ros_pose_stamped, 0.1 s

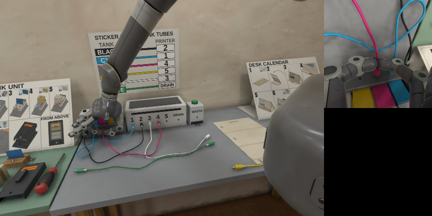R 786 58 41, 31 16 -94, 50 81 31, 0, tips 0 -13 158, 30 116 164, 0 9 160, -30 118 163. Base. Camera 122 332 405, 67 -64 -36, -71 -71 -6
pose: {position: {x: 0.7860, y: 0.0576, z: 0.0413}, orientation: {x: 0.283, y: 0.942, z: 0.125, w: 0.128}}
gripper: {position: 0.0000}
thumb: {thumb_x: 0.0000, thumb_y: -0.0134, thumb_z: 0.1576}
index: {index_x: 0.0303, index_y: 0.1161, index_z: 0.1644}
middle: {middle_x: 0.0000, middle_y: 0.0087, middle_z: 0.1602}
ring: {ring_x: -0.0303, ring_y: 0.1176, ring_z: 0.1631}
base: {forward: 0.0000, left: 0.0000, turn_left: 0.000}

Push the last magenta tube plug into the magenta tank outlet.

pose: {position: {x: 0.7903, y: 0.0553, z: 0.0400}, orientation: {x: 0.283, y: 0.942, z: 0.125, w: 0.128}}
thumb: {thumb_x: 0.0000, thumb_y: -0.0110, thumb_z: 0.1563}
index: {index_x: 0.0303, index_y: 0.1202, index_z: 0.1607}
middle: {middle_x: 0.0000, middle_y: 0.0043, middle_z: 0.1575}
ring: {ring_x: -0.0303, ring_y: 0.1177, ring_z: 0.1628}
